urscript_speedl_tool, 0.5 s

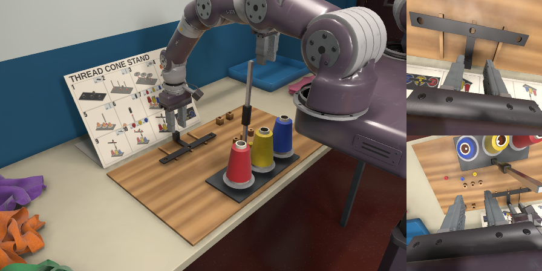R 178 332 945, 0 100 -1, -71 -1 -70, 36. L -85 567 968, 1 100 -2, -71 0 -70, 36. Base. Camera 656, 0 53 85, 100 0 0

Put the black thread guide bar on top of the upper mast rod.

speedl(in_tool([-0.020, -0.150, 0.190, 0.00, 0.00, 0.00]), a=5) # right
rq_move(157) # right
speedl(in_tool([-0.028, -0.017, 0.012, 0.00, 0.00, 0.00]), a=5) # left
rq_move(157) # left
set_base([0.000, 0.000, 0.000])
